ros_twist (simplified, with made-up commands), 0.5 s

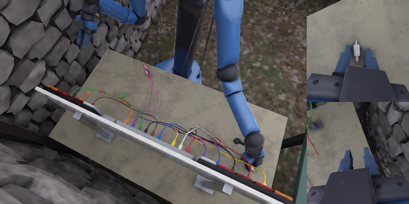R 465 -300 295, 67 0 -74, 0 -100 0, 26. L 445 724 24, 23 45 -87, 89 -45 1, 31. Base. Camera 743 393 1042, -27 -26 -93, -59 81 -5

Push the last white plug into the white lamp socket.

right_twist: {linear: {x: 0.000, y: 0.000, z: 0.000}, angular: {x: 0.00, y: 0.00, z: 0.00}}
right_gripper: {position: 0.026}
left_twist: {linear: {x: 0.001, y: 0.003, z: -0.008}, angular: {x: 0.00, y: 0.00, z: 0.03}}
left_gripper: {position: 0.000}
cmd_vel: {linear: {x: 0.000, y: 0.000}, angular: {z: 0.000}}
